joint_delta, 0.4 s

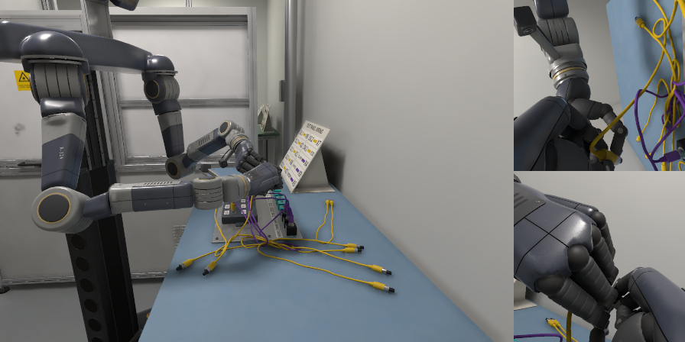R joints 47 32 -73 80 114 -32 -64, 558 -4 148, 27 74 -61, 60 37 71, 3, tips 18 34 106, 18 58 109, 6 46 63, -10 43 56, -22 42 50. L joints -7 14 -9 103 37 -59 -102, 536 -8 168, 84 -12 -52, 13 99 -3, 0, tips 15 -36 124, 17 -58 125, 6 -44 68, -9 -40 60, -21 -39 55. Torso joints 669. Base. Camera 715 -768 405, -25 93 -26, 97 26 -1

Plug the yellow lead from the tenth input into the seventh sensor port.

R500501500500500501501497t501506497i501492495m500500499r500500500l500500500 L500500500501500500500499t502486495i502514495m500500496r499499497l500499498 B500500500
